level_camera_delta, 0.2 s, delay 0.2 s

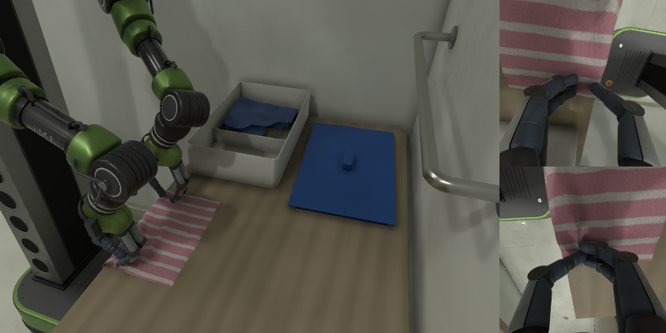R -250 559 482, 5 100 3, 95 -4 -30, 0, tips 0 -3 139, 12 6 142, -12 6 143. L -194 556 669, 1 100 -3, -96 2 29, 18, tips 0 19 146, 12 -15 147, -12 -16 146. Base. Camera 574, 0 58 81, 100 1 0

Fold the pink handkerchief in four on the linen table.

R501504500t500519488i500482491m500483491 L502503499500500499492t500500500i500509500m500508501 B500500500
